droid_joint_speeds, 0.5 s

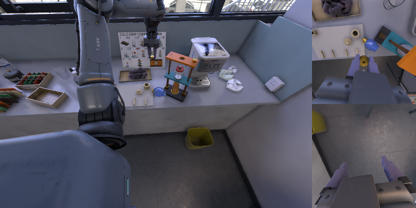R joints 17 0 3 83 -5 -100 3, 530 -256 947, 0 0 -100, 0 -100 0, 94. L joints 3 128 -35 76 -70 44 140, 257 749 1317, 0 0 -100, 93 -36 0, 24. Torso joints 594. Base. Head 81 55. Camera 172 71 1717, 9 57 -82, 99 -16 0

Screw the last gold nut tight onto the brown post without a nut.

[0.00, 0.00, 0.00, 0.01, 0.00, -0.01, 0.00, 0.00, -0.85, 0.18, 0.52, -0.64, -0.15, 0.49, 0.56, 0.85, -0.002, 0.000, 0.000, 0.000, 0.00, 0.00]
